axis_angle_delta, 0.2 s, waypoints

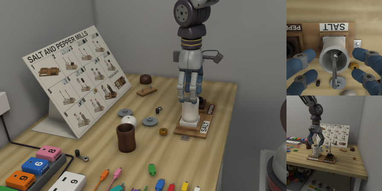R 610 -196 972, 0 0 -100, -1 100 0, 55, tips 18 -36 147, 18 36 146, -18 36 146, -18 -36 146. Base. Camera 435 616 1376, 34 -83 -44, -93 -36 -6

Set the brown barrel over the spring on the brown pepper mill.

position: 0.3 0.4 3.6; rotation: 0.00 0.00 1.00 1.5; gripper: 5.0; thumb: 0.0 0.3 0.0; index: 0.0 -0.4 0.0; middle: 0.0 -0.4 0.0; ring: 0.0 0.4 0.0
